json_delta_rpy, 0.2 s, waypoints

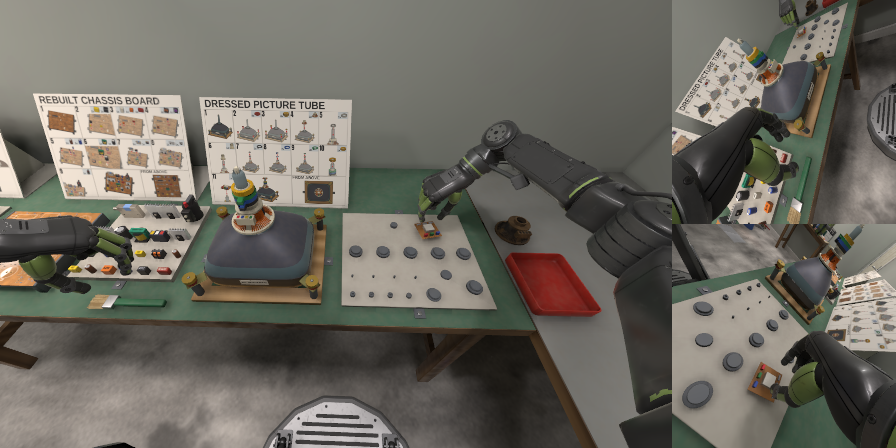R 562 -230 66, 1 2 -100, -21 98 2, 20, tips 15 22 125, 15 71 125, 7 43 74, -10 40 66, -21 39 60. L 305 389 169, 1 1 -100, -70 71 0, 41, tips 15 -19 124, 24 -75 125, 7 -75 125, -10 -40 66, -22 -40 59. Base. Head 2 47. Camera 101 3 526, 68 2 -73, 3 -100 0

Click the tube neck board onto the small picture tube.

{"right": {"position": {"x": 0.8, "y": -1.3, "z": -5.9}, "rotation": {"roll": -0.2, "pitch": -0.1, "yaw": -0.1}, "thumb": {"thumb_x": 0.2, "thumb_y": 0.0, "thumb_z": 0.0}, "index": {"index_x": -0.2, "index_y": 0.2, "index_z": 0.0}, "middle": {"middle_x": 0.0, "middle_y": 0.0, "middle_z": 0.1}, "ring": {"ring_x": 0.0, "ring_y": 0.0, "ring_z": 0.1}, "little": {"little_x": 0.2, "little_y": 0.0, "little_z": 0.1}}, "left": {"thumb": {"thumb_x": 0.1, "thumb_y": 0.2, "thumb_z": 0.0}, "index": {"index_x": 0.0, "index_y": -0.1, "index_z": 0.0}, "middle": {"middle_x": 0.0, "middle_y": -0.1, "middle_z": 0.0}, "ring": {"ring_x": 0.0, "ring_y": 0.1, "ring_z": 0.0}, "little": {"little_x": 0.1, "little_y": -0.1, "little_z": -0.2}}}
